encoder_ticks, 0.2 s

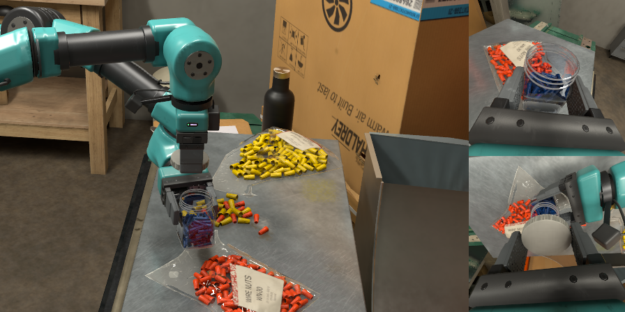R joints -17 45 51 -19 90 -166, 742 -188 224, 0 0 -100, -6 100 0, 66. L joints -20 56 64 76 43 70, 751 -181 101, 28 -94 -21, -96 -29 -1, 63. Camera 764 -1351 893, 4 87 -50, 100 -2 5
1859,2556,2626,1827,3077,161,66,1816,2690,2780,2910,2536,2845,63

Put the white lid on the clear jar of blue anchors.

1867,2566,2628,1826,3062,158,56,1816,2690,2780,2910,2535,2845,54
